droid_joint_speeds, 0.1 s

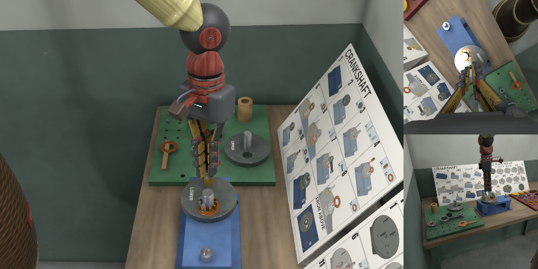R joints 12 18 30 88 -9 45 -44, 589 -144 164, -4 -10 -99, -62 78 -5, 5. Torso joints 302. Camera 418 -713 743, 21 74 -64, 95 -31 -4

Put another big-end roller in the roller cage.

[0.01, 0.01, 0.01, 0.00, 0.00, -0.03, 0.00, 1.00, 0.000]
